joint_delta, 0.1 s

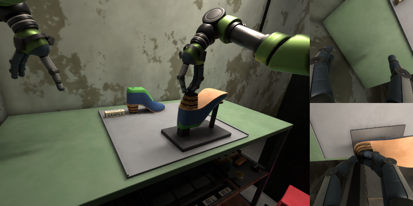R joints 9 -7 118 42 -105 104, 417 -202 229, 1 0 -100, -17 -99 0, 14, tips 0 -19 148, 12 13 147, -12 12 147. L joints 5 38 57 27 -112 39, 690 224 226, 25 -2 -97, -72 -67 -18, 126, tips 0 75 145, 12 -74 147, -12 -74 147. Torso joints 817. Base. Camera 96 240 342, 71 -62 -33, -64 -77 9

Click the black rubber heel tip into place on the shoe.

R503498497500502495502t500506498i500507502m500510503 L499501498500501500500 B500500500
